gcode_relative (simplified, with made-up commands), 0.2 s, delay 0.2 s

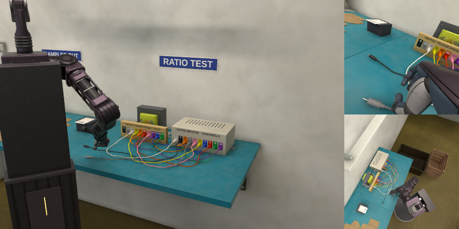R 179 -287 56, 28 29 -91, 74 -67 2, 9, tips 14 24 90, 15 55 91, 6 37 62, -8 34 55, -18 33 50. Base. Camera -1385 -18 724, 87 -40 -30, -42 -91 0

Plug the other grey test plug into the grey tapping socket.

G91 G1 X-1.2 Y1.8 Z-2.0 A0.1 B0.0 C0.5 S9.5
